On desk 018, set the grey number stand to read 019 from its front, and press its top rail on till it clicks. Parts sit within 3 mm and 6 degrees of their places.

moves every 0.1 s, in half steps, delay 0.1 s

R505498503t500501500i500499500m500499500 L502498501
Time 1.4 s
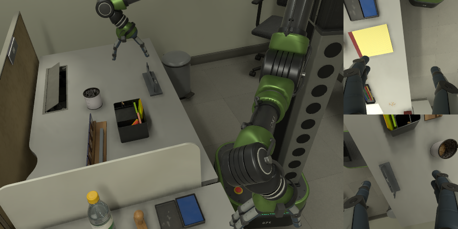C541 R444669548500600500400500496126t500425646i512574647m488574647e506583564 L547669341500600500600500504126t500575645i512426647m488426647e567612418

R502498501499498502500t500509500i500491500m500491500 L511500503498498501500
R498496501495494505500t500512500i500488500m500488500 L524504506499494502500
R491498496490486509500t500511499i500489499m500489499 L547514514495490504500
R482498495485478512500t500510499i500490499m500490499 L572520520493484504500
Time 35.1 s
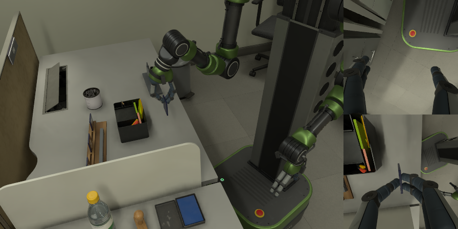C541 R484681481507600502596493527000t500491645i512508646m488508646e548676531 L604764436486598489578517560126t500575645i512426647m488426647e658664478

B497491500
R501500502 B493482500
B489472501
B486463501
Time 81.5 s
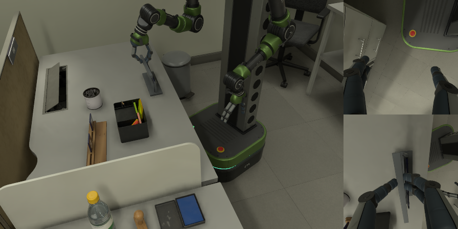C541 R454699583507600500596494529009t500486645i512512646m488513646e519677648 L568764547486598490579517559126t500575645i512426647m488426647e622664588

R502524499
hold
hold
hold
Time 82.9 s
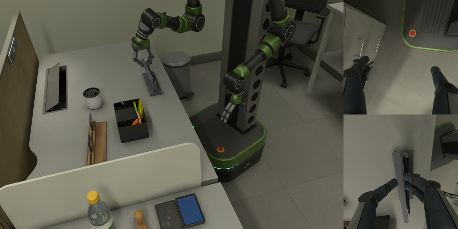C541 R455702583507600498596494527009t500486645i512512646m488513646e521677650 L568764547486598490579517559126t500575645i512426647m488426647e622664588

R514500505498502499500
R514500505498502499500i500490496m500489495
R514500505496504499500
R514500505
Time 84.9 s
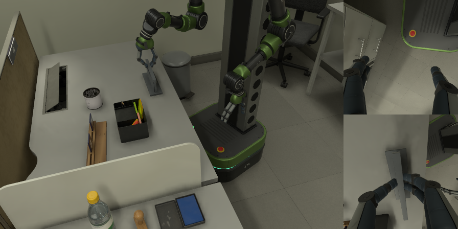C541 R459704585508599492597494523008t500486645i512511646m488512646e524676655 L568764547486598490579517559126t500575645i512426647m488426647e622664588

R500500500500500500500
R500498500
hold
hold
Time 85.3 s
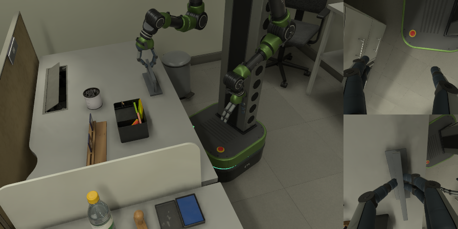C541 R459704584508599493597494523008t500486645i512511646m488512646e524676655 L568764547486598490579517559126t500575645i512426647m488426647e622665588

hold
Rt500512495i500491497m500490496
hold
R500496500500498500500
R500492500
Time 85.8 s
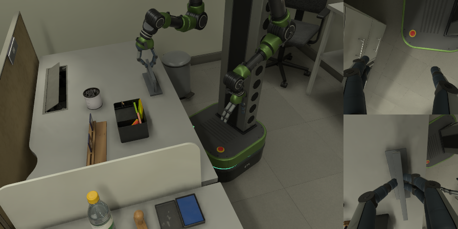C541 R459704584508599493597494523009t500486645i512512646m488512646e524676654 L568764547486598490579517559126t500575645i512426647m488426647e622664588

R500488500
R502486499
R502488499
hold
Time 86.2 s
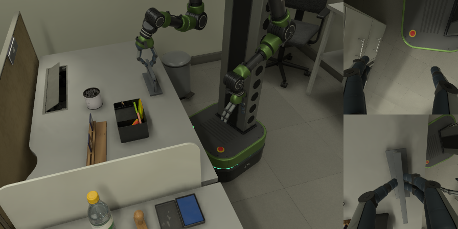C541 R459702584508599493597493524009t500486645i512512647m488512646e524676654 L568764547486598490579517559126t500575645i512426647m488426647e622664588

hold
hold
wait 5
R489498499
R481498497500502500500
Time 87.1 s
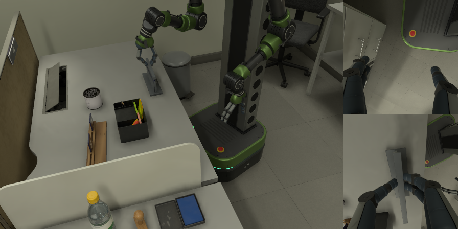C541 R459701584508599493597494524009t500486645i512512647m488512646e523676653 L568764547486598490579517559126t500575645i512426647m488426647e622664588

R472498495
R472500495
R481500497
hold
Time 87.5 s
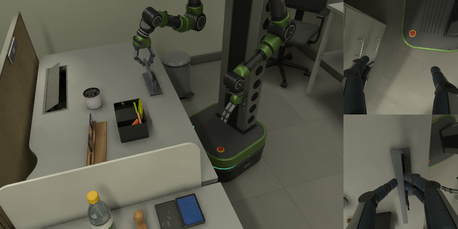C541 R455701583508599493597493523009t500486645i512512647m488512646e521677650 L568764547486598490579517559126t500575645i512426647m488426647e622664588

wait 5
R500498500
hold
hold
R502500501
R507502502
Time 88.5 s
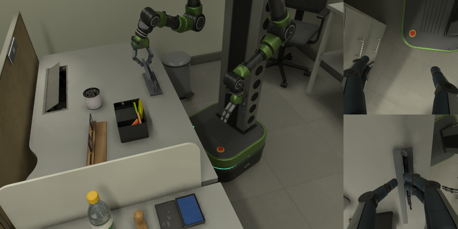C541 R454701583508599493597494523009t500486645i512512647m488512646e521677650 L568764547486598490579517559126t500575645i512426647m488426647e622664588

R511502503502498499500
R513502503
R511500503502498499500
R511500503502498499500
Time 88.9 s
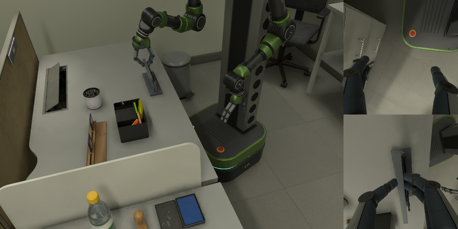C541 R456702584509599494597493524009t500486645i512512647m488512646e521676651 L568764547486598490579517559126t500575645i512426647m488426647e622664588

R511500503502498499500
R511502503502498499500
R513502503501498498500
R513502503503498497500
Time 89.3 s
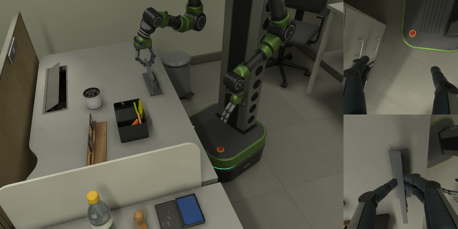C541 R458702584509599495597492525009t500486645i512512647m488512646e522676652 L568764547486598490579517559126t500575645i512426647m488426647e622664588

R511502503
R505504503500498500500
R501506502
R501506502496500499500
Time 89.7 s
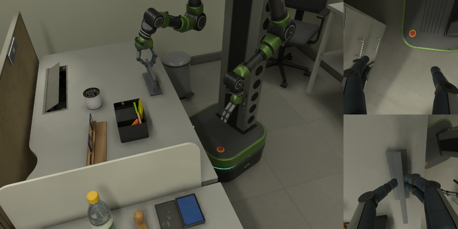C541 R459703584510599496596492526009t500486645i512512647m488512646e522676652 L568764547486598490579517559126t500575645i512426647m488426647e622664588

R501506502
R501506502
R500504500498498501500
R498504501
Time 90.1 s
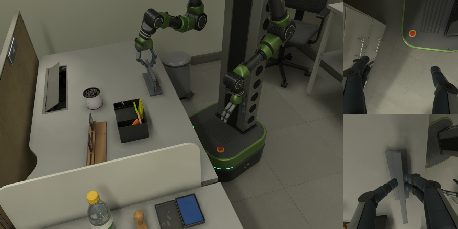C541 R459704584511599494596491526009t500486645i512512647m488512646e523676653 L568764547486598490579517559126t500575645i512426647m488426647e622664588

hold
R500500500500500500500
R502500501500502500500
R504500501500504500500
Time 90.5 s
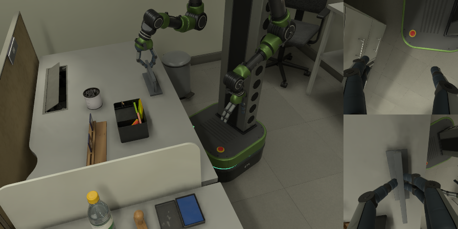C541 R459704584510599494596492526009t500486645i512512647m488512646e523676653 L568764547486598490579517559126t500575645i512426647m488426647e622664588

R504500499
R503500497500500500500
R501502496502498499500
R501502496504498501500
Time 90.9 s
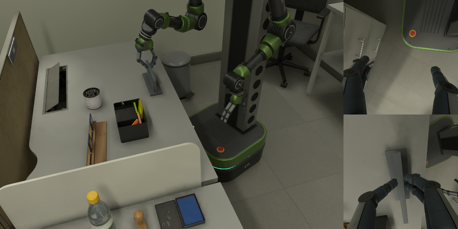C541 R459704584510599495596491526009t500486645i512512647m488512646e523676653 L568764547486598490579517559126t500575645i512426647m488426647e622664588

R499504498506500500500
R499502498504504501500
hold
R500502500501500502500
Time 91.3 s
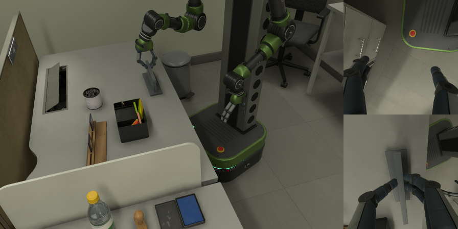C541 R459705584510599497597491524009t500486645i512512647m488512646e522676652 L568764547486598490579517559126t500575645i512426647m488426647e622664588

R502502501500496500500
R504502501500492500500
R502502501
R500504500500500500500
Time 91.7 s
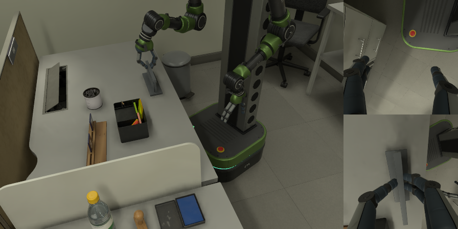C541 R459705584510599498596491527009t500486645i512512647m488512646e523676653 L568764547486598490579517559126t500575645i512426647m488426647e622665588

R500504500
hold
hold
hold
R500504500t500522489i500481492m500481491
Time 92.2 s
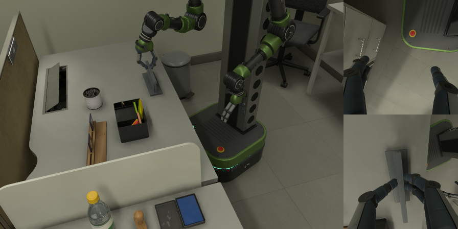C541 R459706584510599498596491526008t500486645i512512647m488512646e523676653 L568764547486598490579517559126t500575645i512426647m488426647e622664588

R500510500t500535477i500470484m500470483
R500514500t500540469i500464478m500464477
R501518502t500539470
R502520501t500538472
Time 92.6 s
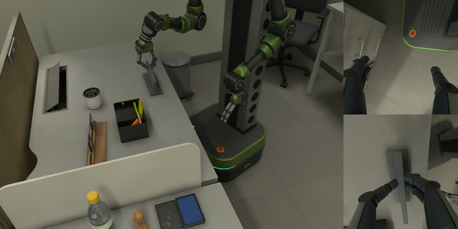C541 R459707584510600497596491526006t500489643i512512646m488512646e523676653 L568764547486598490579517559126t500575645i512426647m488426647e622664588

R502520501m500464477
R502522501t500539471i500464478m500465480
R502524501
hold
R502524501
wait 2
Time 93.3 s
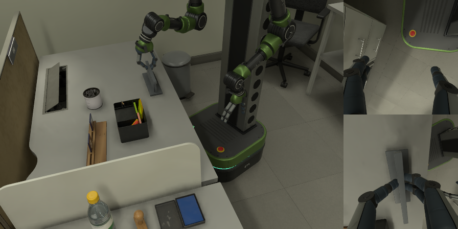C541 R459707584509600497596492526006t500489643i512512646m488512646e523676653 L568764547486598489579518559126t500575645i512426647m488426647e622664588

R500500500
R502500501t500531480i500471485m500473486
Rt500512495i500489496m500490496
R502498501t500499500i500501500m500501500
R502486501t500498500i500502500m500501500
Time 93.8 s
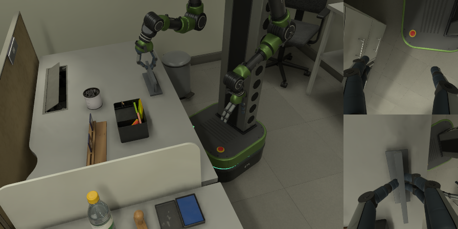C541 R459707584510599497596491526008t500488643i512513647m488513646e523676653 L568764547486598490579517559126t500575645i512426647m488426647e622665588

R504470499t500498500i500503500m500502500
R508442498t500498500i500503500m500504500
R519420495t500486501i500513500m500513500
R553418488t500482501i500517499m500517500
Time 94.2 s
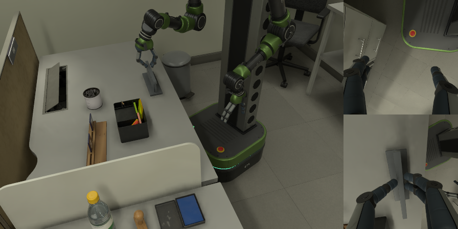C541 R460700584510599497596491526015t500484644i512517647m488517646e521677651 L568764547486598490579517559126t500575645i512426647m488426647e622664588

R587430478
R614446471t500493501i500508500m500508500
R624456468
R620462469t500498500
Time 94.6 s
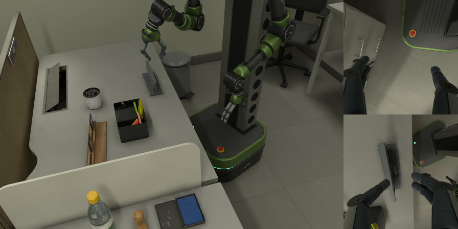C541 R474689580509600497596492526047t500467645i512532647m488532646e520677651 L568764547486598490579517559126t500575645i512426647m488426647e622664588

R609468473t500499500i500501500
R585476479
R562484485
R535490492
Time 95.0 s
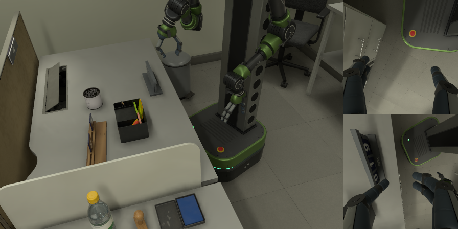C541 R491684575509600498596492526049t500466645i512533647m488533646e519677650 L568764547486598490579517559126t500575645i512426647m488426647e622664588

hold
hold
hold
hold
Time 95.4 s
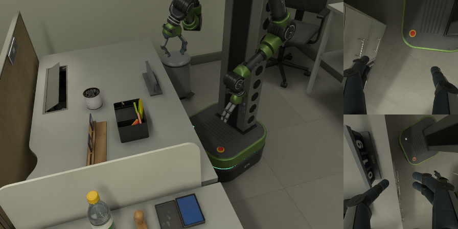C541 R494683575510600498596491526049t500466645i512533647m488533646e519677649 L568764547486598490579517559126t500575645i512426647m488426647e622664588

hold
hold
hold
hold
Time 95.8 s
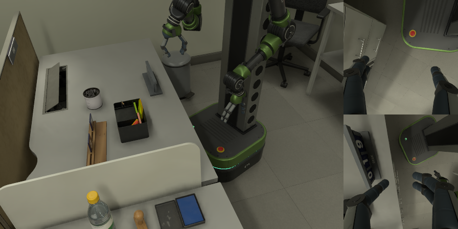C541 R494683575510599498596491526049t500466645i512533647m488533646e519677649 L568764547486598490579517559126t500575645i512426647m488426647e622664588

hold
hold
hold
hold
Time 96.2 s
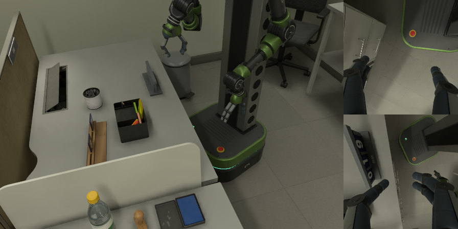C541 R494683575510599498596491526049t500466645i512533647m488533646e519677649 L568764547486598490579517559126t500575645i512426647m488426647e622664588

done
